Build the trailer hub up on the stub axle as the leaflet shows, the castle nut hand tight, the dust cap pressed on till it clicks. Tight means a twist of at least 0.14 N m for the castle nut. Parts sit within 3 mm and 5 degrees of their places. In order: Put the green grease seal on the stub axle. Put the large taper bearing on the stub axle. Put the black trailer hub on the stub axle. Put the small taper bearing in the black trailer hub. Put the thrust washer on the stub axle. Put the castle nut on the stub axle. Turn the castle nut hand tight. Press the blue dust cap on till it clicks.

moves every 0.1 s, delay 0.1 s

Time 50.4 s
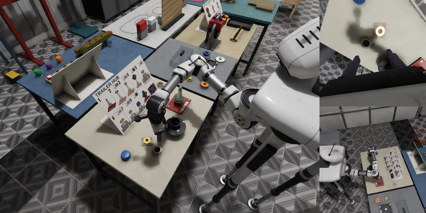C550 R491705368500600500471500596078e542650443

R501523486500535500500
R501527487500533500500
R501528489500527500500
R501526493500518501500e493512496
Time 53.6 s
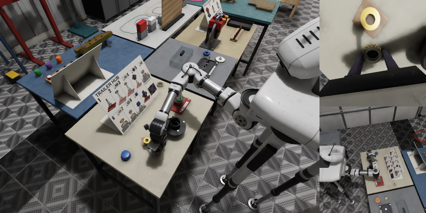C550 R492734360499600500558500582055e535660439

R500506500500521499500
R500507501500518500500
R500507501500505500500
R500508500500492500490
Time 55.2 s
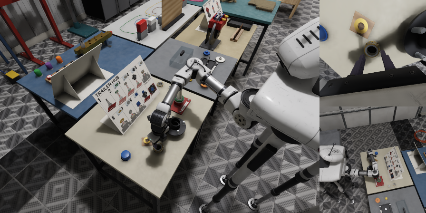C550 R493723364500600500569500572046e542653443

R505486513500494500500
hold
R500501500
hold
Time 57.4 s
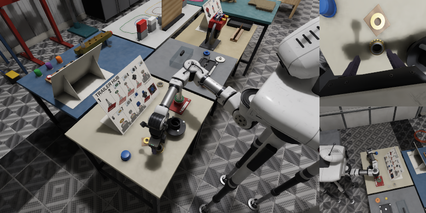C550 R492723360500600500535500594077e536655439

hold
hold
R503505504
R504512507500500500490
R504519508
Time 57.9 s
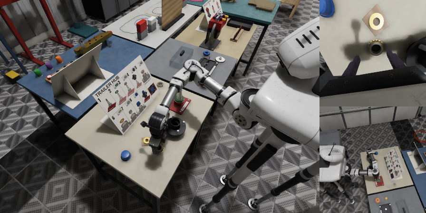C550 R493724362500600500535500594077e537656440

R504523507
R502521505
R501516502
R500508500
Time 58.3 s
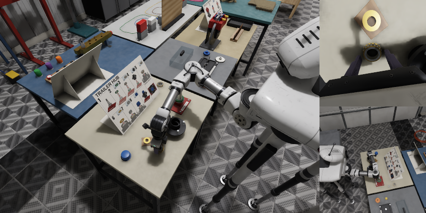C550 R494732364501600500535500594067e539660442

hold
R500500500
R500500500500500500486
hold
hold
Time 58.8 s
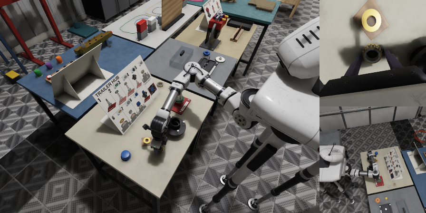C550 R494734364500600500535500594067e539661442

hold
hold
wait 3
R500501500500508500500
R500502500500516500500
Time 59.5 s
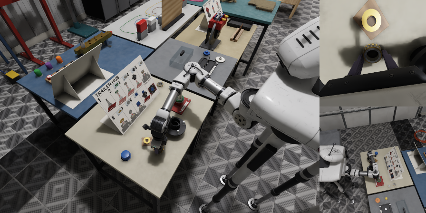C550 R494734364500600500535500594055e539661442

R500504500500520500500
R500505500500521500500
R500505500500521500500e499506499
R500505500500520500500e501507502
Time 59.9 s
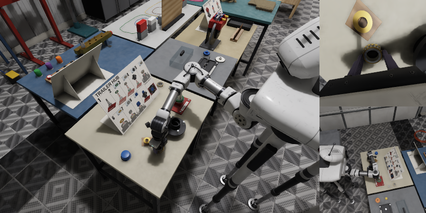C550 R494735364500600500558500581055e539661442

R500506500500520500500
R500507500500518500500
R500507501500505500500
R500508501500493500490
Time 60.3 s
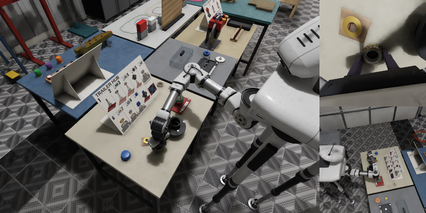C550 R494735364500600500578500562056e539662442

R500507500500491499500
hold
hold
hold
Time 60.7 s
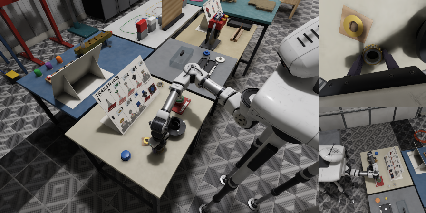C550 R494736364500600500574500568057e539663442

hold
R501498501
R501488502500499500500
R502472505500497500500
R505459511500495500490
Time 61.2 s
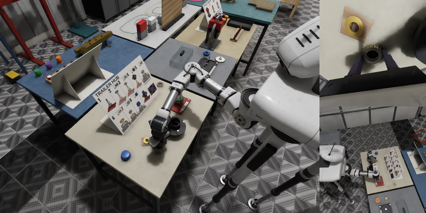C550 R494733365500600500573500569053e539661443

R508453521500491500500
R512454529500487500500
R511466527500488500500
R506485514
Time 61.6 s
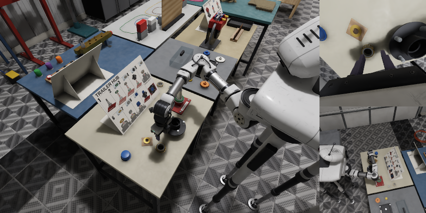C550 R497716373500600500564500577046e548652448

hold
hold
R498501496500497500532
R497502491500494500500
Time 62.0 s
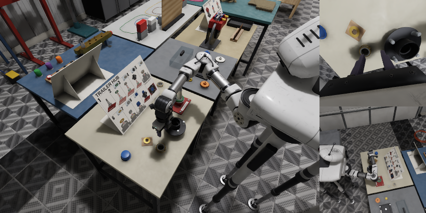C550 R498712376500600500559500580045e552650450

R494506484500489500500
R491511479500486499500
R491517478500485499500
R491520480500487500500
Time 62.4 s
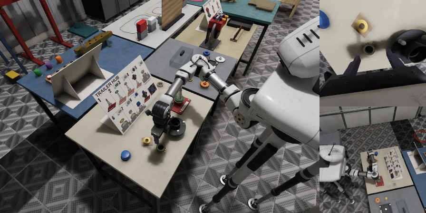C550 R496715369501600500545500589077e546652446

R495520487500492501500
R497516494500496501500
R499509498
R500503500500500500500
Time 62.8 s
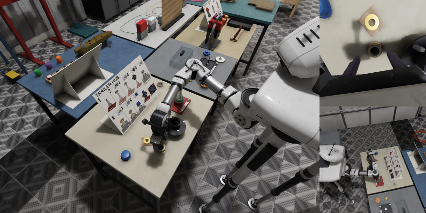C550 R494723364500600500535500594077e540656442

hold
hold
R503505501
R506512501500500500490
R508519501
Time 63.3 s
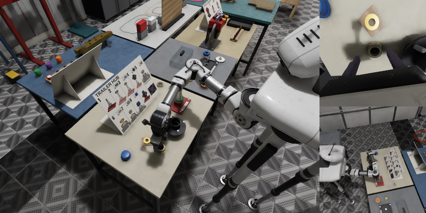C550 R494724364500600500535500594077e540656443

R507522501
R504520500
R501515500
R500508500
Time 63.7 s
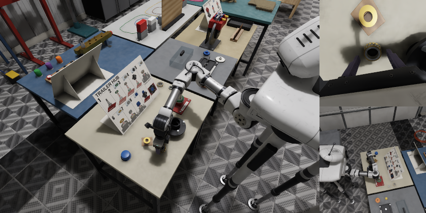C550 R497732364500600500535500594077e540660443

hold
hold
R500500500500500500486
hold
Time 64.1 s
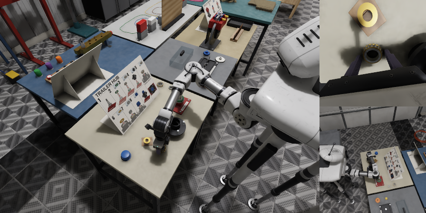C550 R497734364500600500535500594067e540661443

hold
hold
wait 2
R500501500500492500500
R500502500500484500500
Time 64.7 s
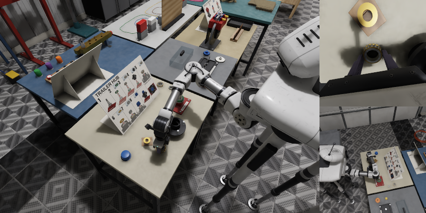C550 R497734364500600500534500594055e540661443

R500504500500480500500
R500505500500479500500
R500505500500479500500
R500505500500479499500
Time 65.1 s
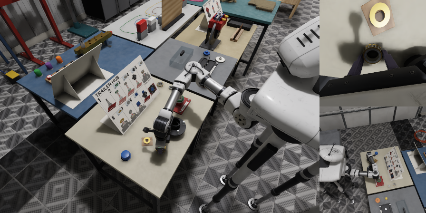C550 R497735364500600500510500600055e540661443

R500506500500480499500
R500507500500482500500
R500507500500495500500
R500508501500507500490
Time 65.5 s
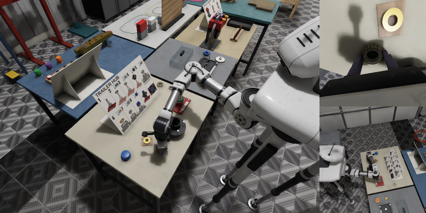C550 R497735364500600500482500598057e540661443

R500507501500509499500
hold
hold
R501505501500501500500
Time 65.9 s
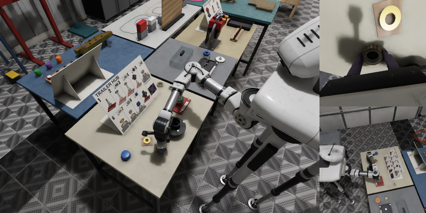C550 R497736364500600500489500599058e540661443

hold
hold
hold
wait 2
R501497501
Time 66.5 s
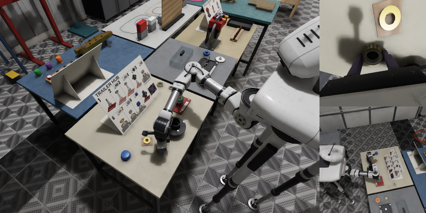C550 R497736364500600500489500599057e540661443

R501487502500500499500e502497501
R502472505500498500500
R504461510500496500490
R508454519500492500500
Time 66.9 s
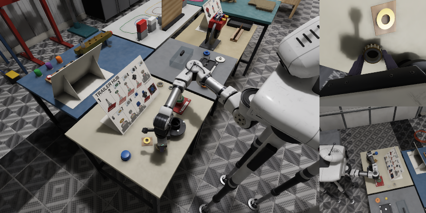C550 R497731365500600500488500599054e541659444

R511453528500489500500
R513457536500486500500
R515462541500484499500
R517467545500482499490
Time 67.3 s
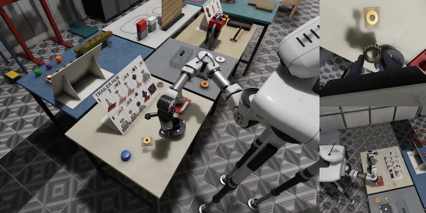C550 R502710379500600500470500596053e554650451

R518471548500481500500e547500517
R518474549500481500500e547504515
R518476550500481499500e546504512
R519479551501480499500e548495508
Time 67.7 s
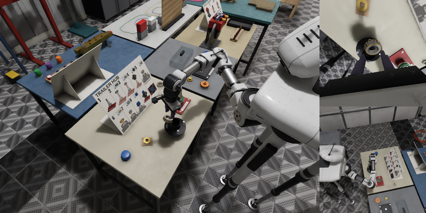C550 R508698396500600499449500586043e574649459

R515485540501484500500e539489503
R507493520e520491500
hold
R499501500500500499500
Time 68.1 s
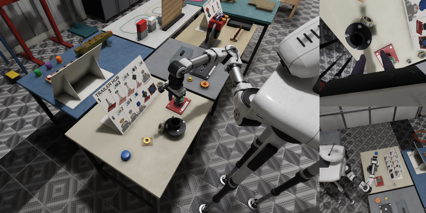C550 R514692412499600500432500573043e590647461

R500500500
hold
hold
hold
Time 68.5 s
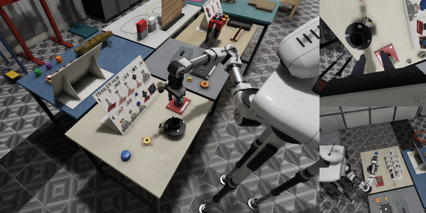C550 R514692412500600500432500573043e589647461

hold
R497503498501502499534
R494506496503505497500
R490511493505508494500
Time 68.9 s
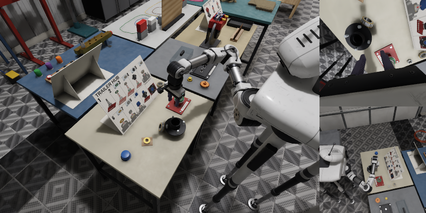C550 R513692412501600500432500574043e588646461

R487517491507511492500
R482523487508515489500
R478527484508519486500
R473528482508522483500
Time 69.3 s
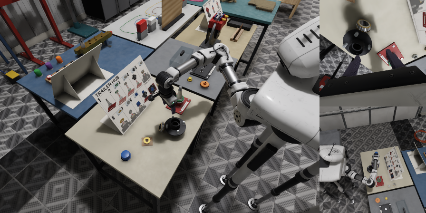C550 R507701407516598510448500585077e573642457

R470526482508523481500
R469523482507522480500e437505464
R471521483505521482500e446505463
R478520487503518485500e460508470
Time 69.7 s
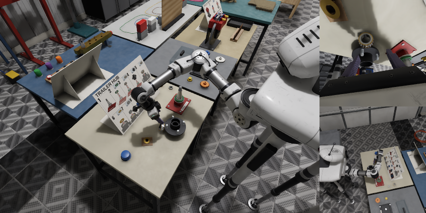C550 R494712400547588510479500598077e545643444

R487520490501513489500e473508478
R496518494500508493500e487507489
R503515497500504497500
hold
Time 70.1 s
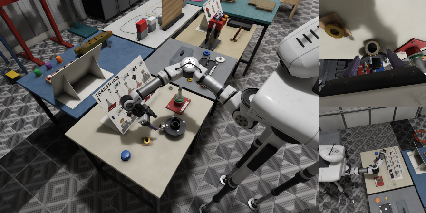C550 R490720396561579502496500600077e533647434

hold
R500500500
hold
R501501500
R504504500
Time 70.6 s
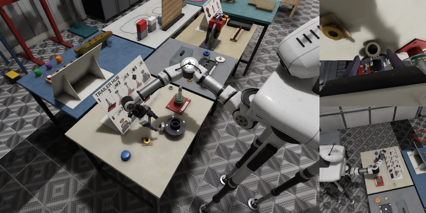C550 R491721396561579502497500600077e533648434

R508509500
R512513501
R514516501500499499494
R513516500
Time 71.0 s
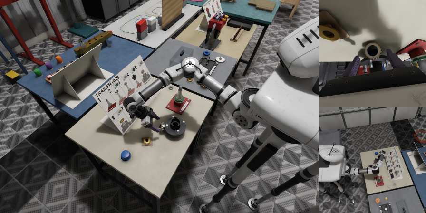C550 R494724396561579502497500600077e534649436

R512515500500500500500
R510512500
R508509500
R504505500
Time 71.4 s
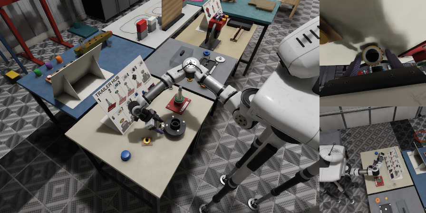C550 R499731396561579502496500600071e536651438

hold
hold
R500500500500500500481
hold
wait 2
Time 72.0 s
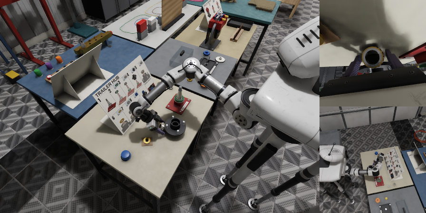C550 R500732396561579502496500600071e537651439

hold
hold
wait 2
R498494501
R497487501
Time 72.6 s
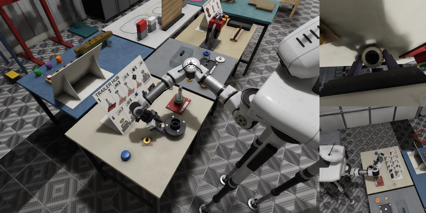C550 R500732396561579502496500600058e537651439

R495477502500500502500
R493470505500501504500
R490466510500502507500
R488465515500503510500
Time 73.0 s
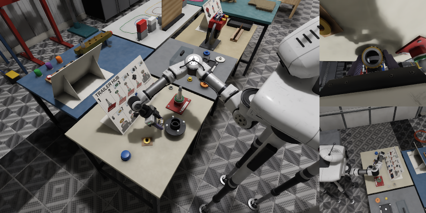C550 R498723397559581502497500600058e538646439

R487467522500503515500
R485471527500504518500
R485476530501505520500e536484517
R485481531502505521500e537497520
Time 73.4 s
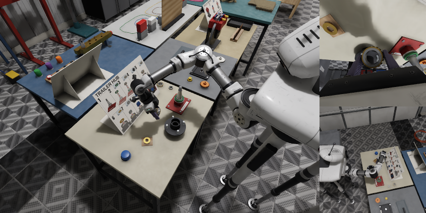C550 R492710406541591499501500600058e549636444

R486485532502505522500e540502521
R488487533502505522500e541508521
R491487533502505522500e541512520
R495487533503505522500e544509517
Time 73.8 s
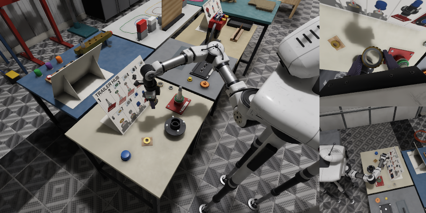C550 R486702421506600500510500600058e565636452

R501485533503505522500
R509483533504505521500
R518483530503505519500
R526483526503504516500
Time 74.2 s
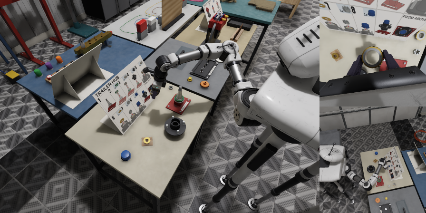C550 R487696435475597505518500598058e586639459

R532485520503503512500
R537486515502502508500
R539488511501501506500
R540490510501501505500
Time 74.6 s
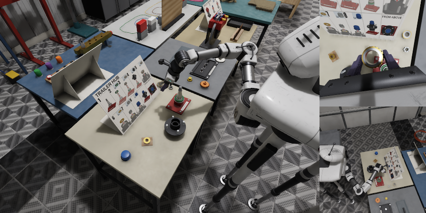C550 R499690443460591509521500598058e611640459

R540494509501501504500
R540498508501501504500
R534504507501501503500
R526510506500501502500
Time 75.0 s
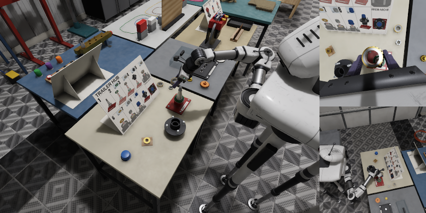C550 R518687447453587511523500597058e632645453

R515513504500500501500
R507512502
R502507500
hold
